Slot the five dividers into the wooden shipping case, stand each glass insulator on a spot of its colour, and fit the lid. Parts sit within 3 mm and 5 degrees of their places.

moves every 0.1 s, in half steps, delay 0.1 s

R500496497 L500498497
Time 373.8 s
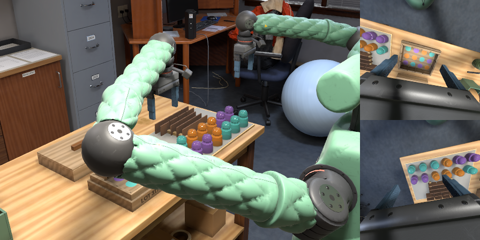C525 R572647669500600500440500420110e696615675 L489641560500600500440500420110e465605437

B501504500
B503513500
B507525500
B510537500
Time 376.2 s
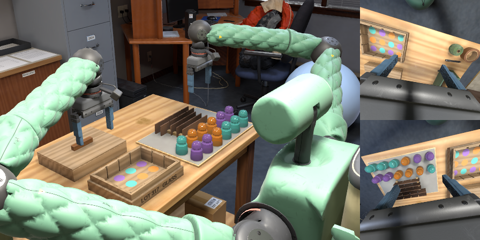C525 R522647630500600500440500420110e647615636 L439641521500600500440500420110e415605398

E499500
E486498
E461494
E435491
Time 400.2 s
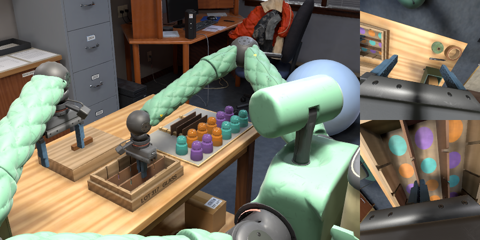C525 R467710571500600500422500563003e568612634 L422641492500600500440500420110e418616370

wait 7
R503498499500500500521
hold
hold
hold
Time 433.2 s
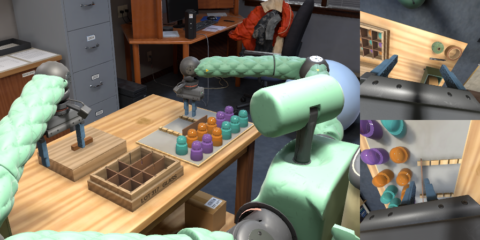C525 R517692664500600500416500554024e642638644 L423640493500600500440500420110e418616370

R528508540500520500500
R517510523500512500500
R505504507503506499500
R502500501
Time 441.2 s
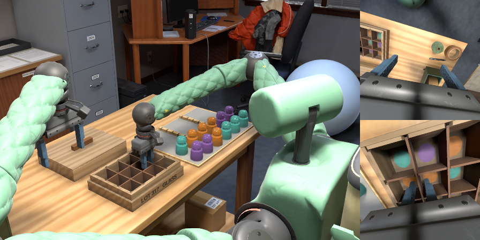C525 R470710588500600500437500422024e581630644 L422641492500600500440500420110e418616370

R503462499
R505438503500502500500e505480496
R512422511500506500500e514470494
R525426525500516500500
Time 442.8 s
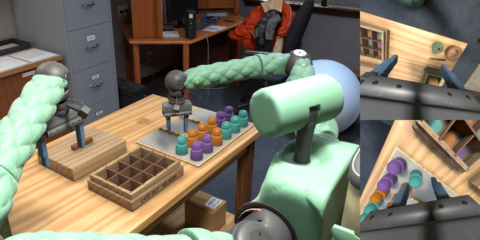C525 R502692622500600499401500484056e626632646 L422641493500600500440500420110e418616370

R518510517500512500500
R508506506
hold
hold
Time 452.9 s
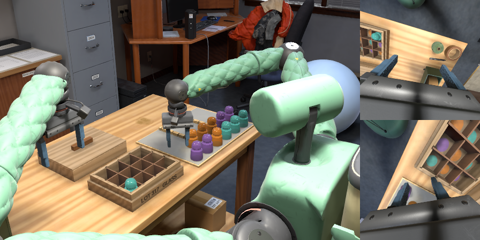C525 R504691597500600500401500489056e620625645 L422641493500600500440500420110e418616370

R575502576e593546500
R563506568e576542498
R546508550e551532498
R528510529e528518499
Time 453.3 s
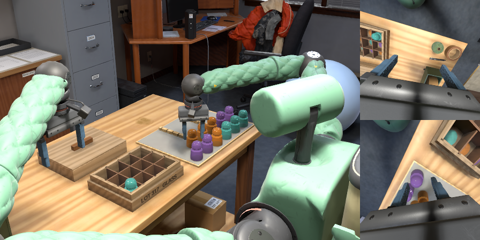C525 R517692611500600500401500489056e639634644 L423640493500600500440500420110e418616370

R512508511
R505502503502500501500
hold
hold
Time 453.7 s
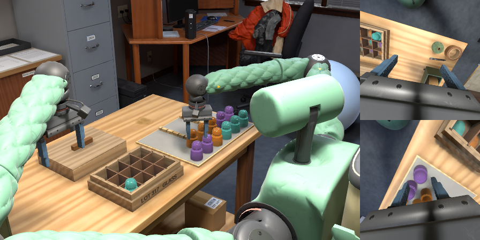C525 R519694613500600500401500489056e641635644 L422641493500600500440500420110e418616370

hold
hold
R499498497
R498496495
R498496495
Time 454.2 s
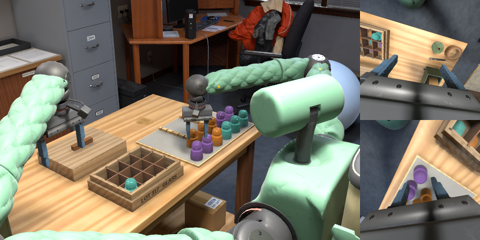C525 R519694613500600500401500489056e641635644 L422641493500600500440500420110e418616370

hold
hold
hold
R501508498
R501520498
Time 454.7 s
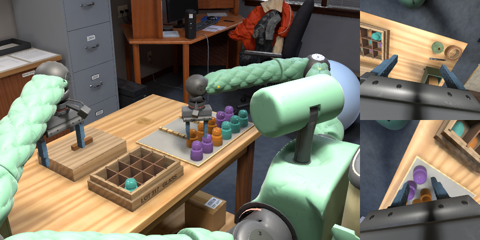C525 R518694612500600500401500489056e641635644 L422641493500600500440500420110e418616370

R501532498
R500534500
R501528498
R501516498500500500460
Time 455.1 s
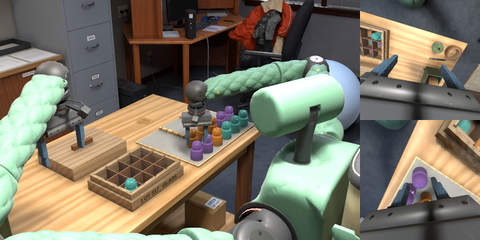C525 R518701612500600500401500489056e640637645 L422641493500600500440500420110e418616370

R501506498500500500460
R501502498500500500460
R501500498500500500460
hold
hold
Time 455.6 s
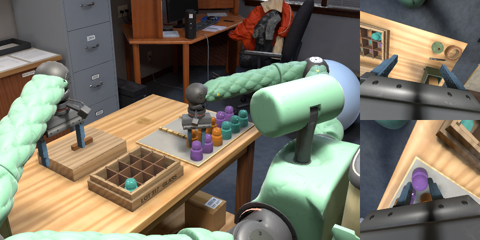C525 R518702612500600500401500489040e640638645 L422641493500600500440500420110e418616370

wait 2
R501482498
R502460496e492480498
R500428496e493470496
R497404494e487464495
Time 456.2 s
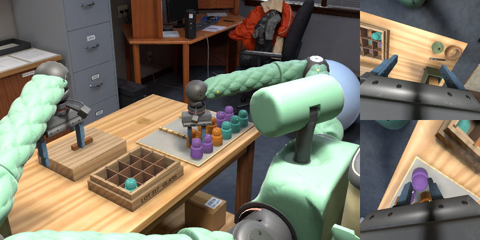C525 R518698612500600500401500489040e640637644 L422641493500600500440500420110e418616370

R483400484e468458496
R466414470e448452499
R443436454e420446500
R425458441e398444500
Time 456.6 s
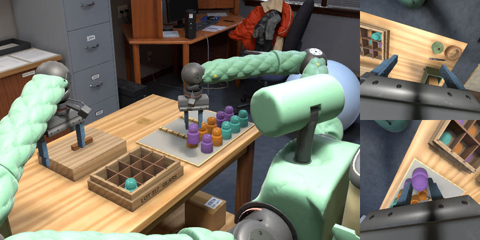C525 R512679607500600500401500489040e633626643 L422640493500600500440500420110e418616370

R413476433e383446498
R411488429e378452496
R411494429e378460491
R413496429e378468487
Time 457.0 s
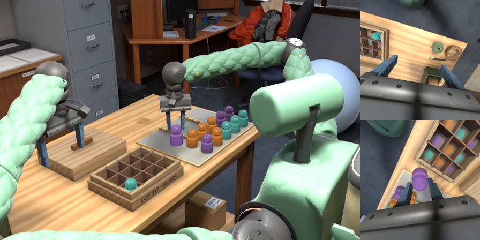C525 R496676595501600500401501489040e616617643 L422641493500600500440500420110e418616370

R414496431e381470481
R412498430e378474478
R412496432e381476473
R412496430e381480468
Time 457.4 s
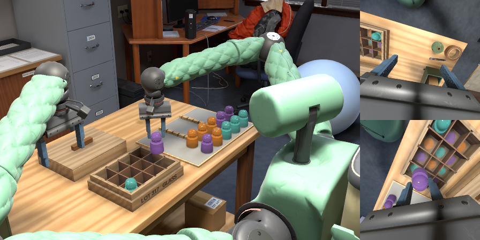C525 R475676580501600500401501489040e587609638 L422641492500600500440500420110e418616370

R412496430e383484464
R415498434e387490462
R415500434e386496459
R419506439e395502459
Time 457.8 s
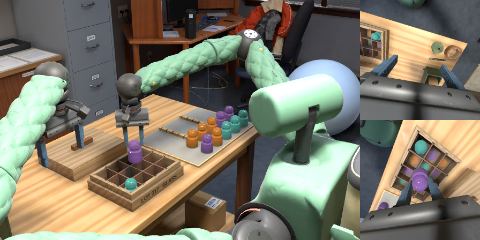C525 R459676567501600500401501489040e570605632 L422641492500600500440500420110e418616370

R434520449e411510466
R452534463e429518476
R476534481
R494524494
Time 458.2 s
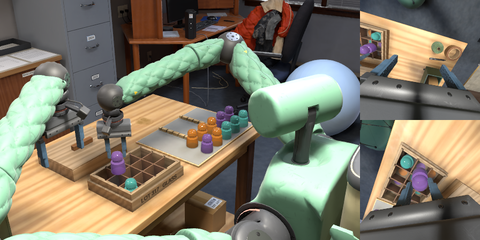C525 R446682557501600500401501489040e551606624 L422641492500600500440500420110e418616370

R503514499
R504502502
hold
hold
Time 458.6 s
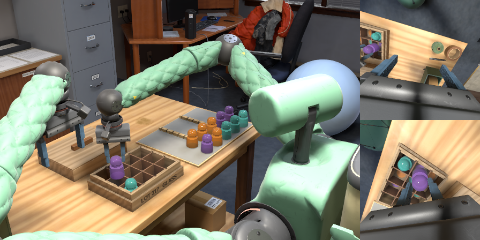C525 R446685557500600500401500489040e551607625 L422641492500600500440500420110e418616370

hold
hold
R504496505
R507494504
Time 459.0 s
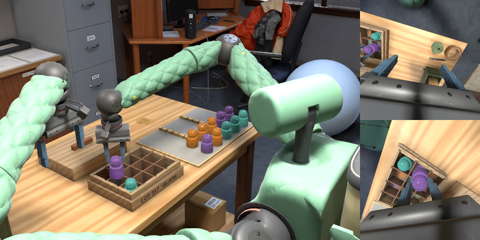C525 R446685557500600500401500489040e551607625 L422641492500600500440500420110e418616370

R505494503
hold
hold
R503508499
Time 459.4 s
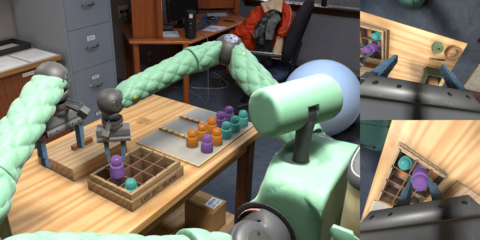C525 R446685558500600500401500489040e551607625 L422641492500600500440500420110e418616370

R503520499
R503528499
R503528499
R503534499
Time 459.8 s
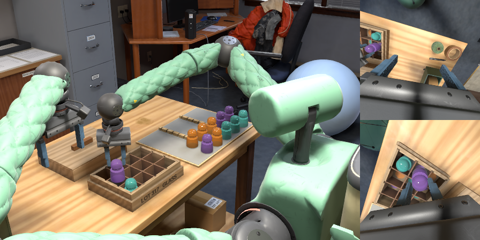C525 R446690558500600500401500489040e550610626 L422641492500600500440500420110e418616370

R503542499e481524501
R504544500e480522499
R504540500
R504530500
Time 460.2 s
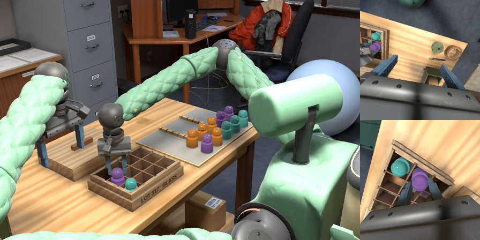C525 R446698557500600500401500489040e548612626 L422641492500600500440500420110e418616370

R502518501
R502504501
hold
hold
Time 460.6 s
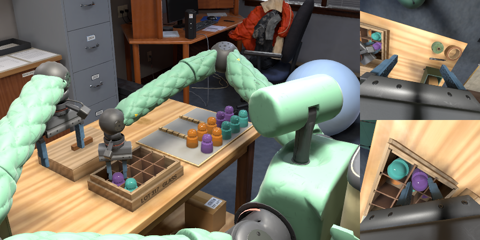C525 R446702557500600500401500489040e547615626 L422641492500600500440500420110e418616370

hold
R502496501
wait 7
R503498499500500500516
hold
hold
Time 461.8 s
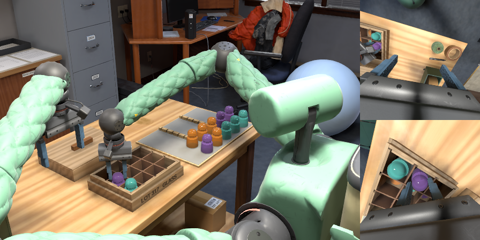C525 R446702558500600500401500489040e547615626 L422641492500600500440500420110e418616370

hold
R504492502
R504478502
R505464503
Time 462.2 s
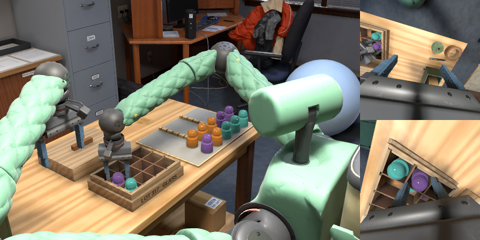C525 R446702557501600500401501489056e547615626 L422641492500600500440500420110e418616370

R515454515
R530452532
R549462556e558496527
R565474573e579502535
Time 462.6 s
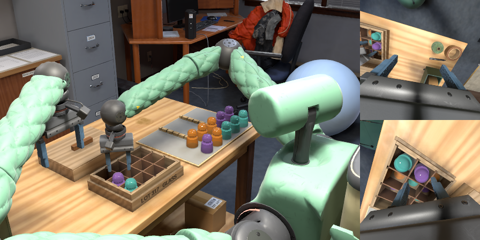C525 R450693562500600500401500489056e557611629 L422641492500600500440500420110e418616370

R576486584e589512541
R576494586e590520539
R575496588e591522537
R575498585e591526533
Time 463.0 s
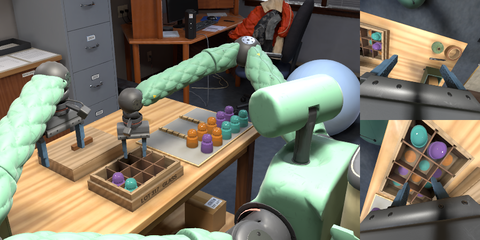C525 R462691577500600500401500489056e572613636 L422641493500600500440500420110e418616370

R575498585e590530530
R576498586e592532527
R576496586e592530522
R576496586e593530518
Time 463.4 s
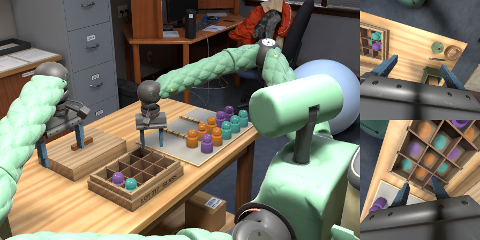C525 R479691596500600500401500489056e599619643 L422641492500600500440500420110e418616370

R575496585e588530513
R575498588e590532510
R575498585e583534506
R575498585e582536503
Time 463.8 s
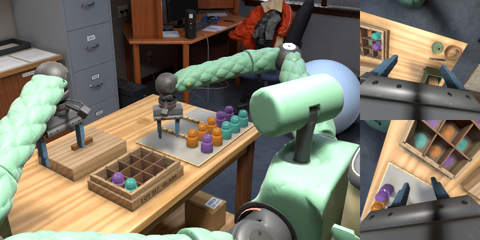C525 R494691614500600500401500489056e619625645 L422641493500600500440500420110e418616370

R575498585e581534501
R571500579
R564504571
R551506557
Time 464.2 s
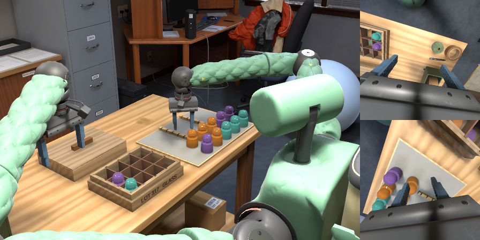C525 R508691630500600500401500489056e633631645 L422641493500600500440500420110e418616370

R535510541
R518510521
hold
R503498499
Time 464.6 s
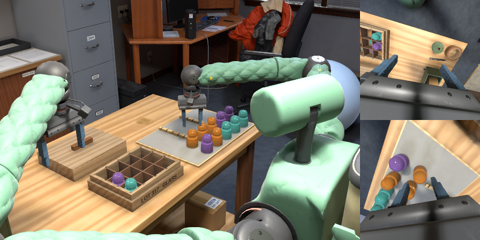C525 R515694639500600500401500489056e642637644 L422641493500600500440500420110e418616370

hold
hold
hold
hold
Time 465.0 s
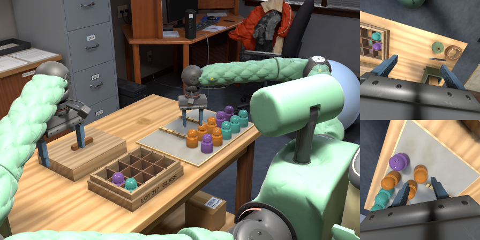C525 R516694639500600500401500489056e642637644 L422641493500600500440500420110e418616370

R498498495
R497496494
R498496495
hold
hold
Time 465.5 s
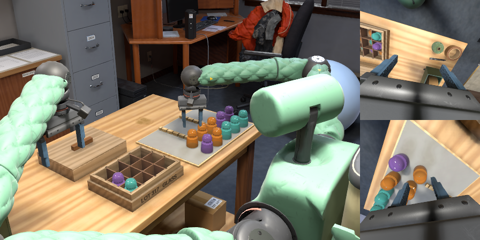C525 R515694639500600500401500489056e642637644 L422641493500600500440500420110e418616370

R501508498e490494502
R501520498
R501530498
R502534496
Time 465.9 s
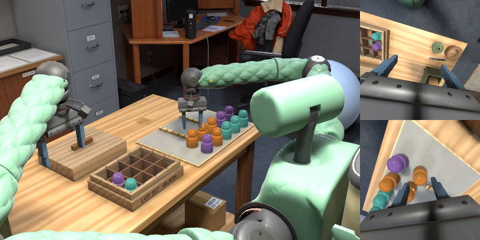C525 R515698639500600500401500489056e641637644 L422641493500600500440500420110e418616370

R502528496
R501516498502500501460
R501506498502500501460
R501502498500502500460
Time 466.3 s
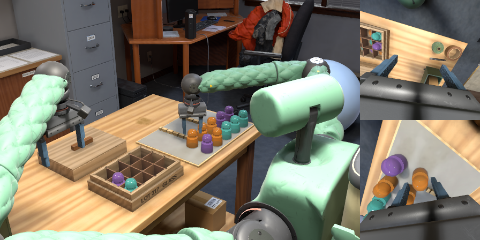C525 R515702639500600501401500489050e642639644 L422641493500600500440500420110e418616370

R501500498500502500460
R501498498500500500490
R501498498500500500490
R501498498500500500490
hold
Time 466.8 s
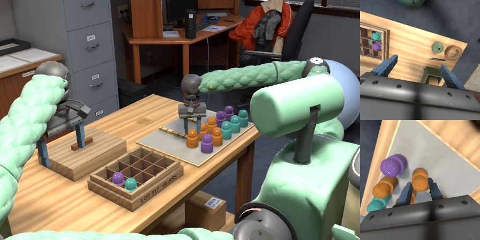C525 R515702639500600500401500490040e641639645 L422641493500600500440500420110e418616370

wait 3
R501478498
R501456498
R499422497e490472497
R496400491e484462496
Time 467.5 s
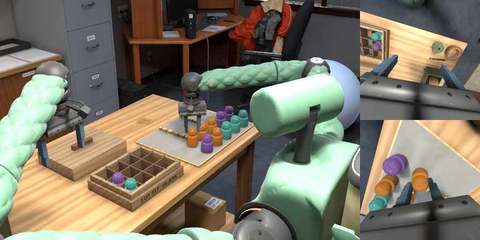C525 R515697639500600500401500489040e642637644 L422641493500600500440500420110e418616370

R480398478e467456498
R462416461e447454501
R439440445e421450503
R423462432e405450504
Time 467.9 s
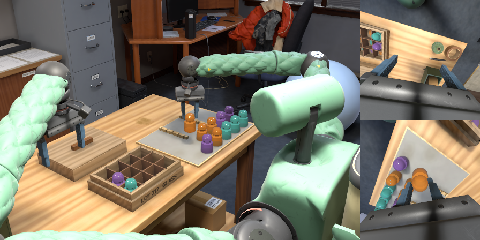C525 R511681635500600500401500489040e637630644 L423640493500600500440500420110e418616370

R416482423e397456502
R412490419e392458499
R414496420e389464495
R415496421e387466491
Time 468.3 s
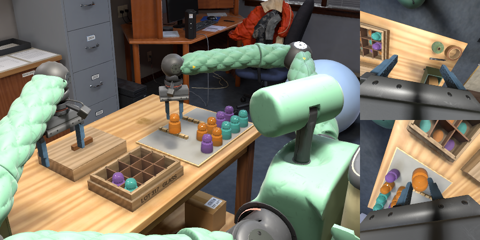C525 R492676619501600500401501490040e614618643 L422641493500600500440500420110e418616370

R415496421e388470488
R415496421e386474484
R415496421e386478480
R414496422e386480475
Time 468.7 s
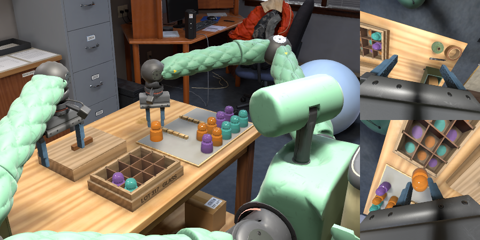C525 R477676604501600500401501490040e597613641 L422641493500600500440500420110e418616370

R414496422e386484471
R414496422e385486465
R415496421e387488462
R416496423e388492458
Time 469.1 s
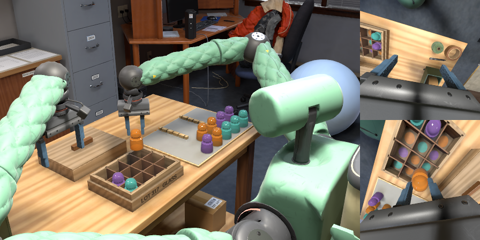C525 R459676588501600501401501490040e576608635 L422641492500600500440500420110e418616370

R416500423e388498456
R421506428e395504455
R435518440e412512462
R452530454e427520470
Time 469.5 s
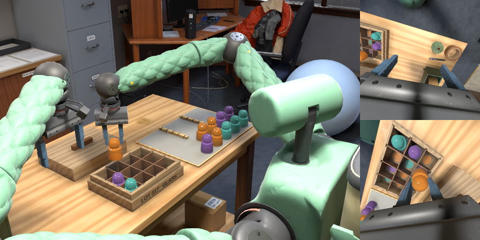C525 R441677573501600501401501490040e555606626 L422641492500600500440500420110e418616370

R476534478e455524487
R493526492e472522497
R503514499e484516500
Re489512499
